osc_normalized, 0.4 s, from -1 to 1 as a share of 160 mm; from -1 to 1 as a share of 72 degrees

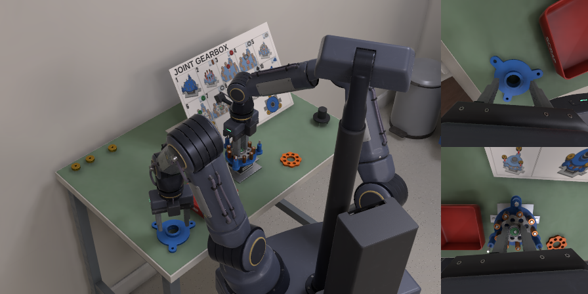R 457 12 86, 0 0 -100, 46 -89 0, 25. L 292 286 41, 0 0 -100, -16 -99 0, 63. Base. Camera -775 595 1282, 69 -29 -66, -39 -92 0

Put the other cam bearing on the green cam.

[0.000, 0.000, 0.000, 0.000, 0.000, 0.000, 0.28, 0.000, 0.000, 0.000, 0.000, 0.000, 0.000, -0.14, 0.000, 0.000, 0.000]
